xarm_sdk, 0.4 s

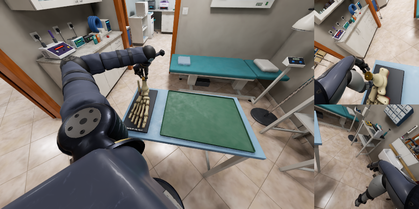R 384 -492 284, 0 0 -100, 99 -17 0, 96, tips 15 -12 123, 21 106 124, 4 106 125, -13 107 122, -28 104 102. L 422 595 189, 1 0 -100, -4 -100 0, 31, tips 15 -24 125, 23 -70 126, 6 -70 126, -10 -40 66, -22 -39 60. Base. Head 51 48. Camera 100 61 592, 43 52 -74, 77 -63 0
right.set_servo_cartesian([383.5, -492.2, 284.4, 179.9, -0.2, 80.2])
right.set_gripper_position(850)
right.move_thumb(14.9, -12.1, 123.1)
right.move_index(21.1, 105.7, 124.2)
right.move_middle(3.9, 106.3, 125.3)
right.move_ring(-12.5, 106.7, 121.6)
right.move_little(-28.2, 104.4, 102.2)
left.set_servo_cartesian([421.6, 595.5, 188.9, 179.8, -0.7, -2.1])
left.set_gripper_position(275)
left.move_thumb(14.7, -24.1, 124.7)
left.move_index(23.4, -70.1, 126.0)
left.move_middle(5.8, -70.2, 125.6)
left.move_ring(-9.7, -40.0, 66.2)
left.move_little(-21.5, -38.7, 59.6)
base.move(0.0, 0.0, 0.0)
head.move(50.6, 47.6)

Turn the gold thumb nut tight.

right.set_servo_cartesian([383.4, -492.1, 284.6, 179.9, -0.3, 80.3])
right.move_thumb(14.9, -12.0, 123.1)
left.set_servo_cartesian([422.1, 594.4, 189.0, 180.1, -0.1, 31.5])
left.set_gripper_position(273)
left.move_thumb(14.6, -24.3, 124.7)
left.move_index(23.4, -70.0, 126.0)
left.move_middle(5.8, -70.1, 125.6)
left.move_ring(-9.8, -39.9, 66.1)
left.move_little(-21.3, -38.6, 59.6)
head.move(50.5, 47.6)
